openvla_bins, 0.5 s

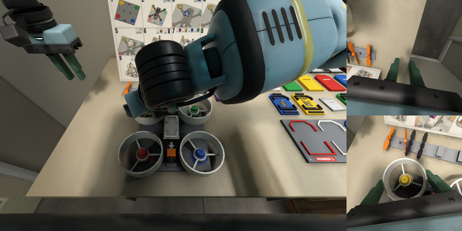R -73 -28 369, -30 11 95, 86 -40 32, 99. L -291 -120 369, 0 62 79, -100 -1 1, 24. Base. Head 0 52. Camera 318, 0 -62 -79

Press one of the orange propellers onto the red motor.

128 121 119 128 129 128 254 141 127 133 128 128 128 57 128 128 128 128 128
